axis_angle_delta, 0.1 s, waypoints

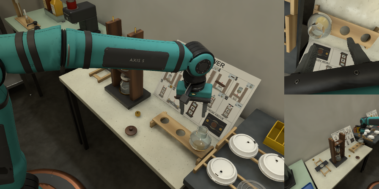R 542 -473 207, 4 -10 -99, -23 97 -10, 64. Base. Camera -48 -600 804, 65 37 -67, 50 -87 0

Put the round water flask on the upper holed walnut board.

position: -0.4 -5.0 -2.6; rotation: 0.59 0.24 -0.77 9.6; gripper: 6.3
base: 0.0 0.1 0.0
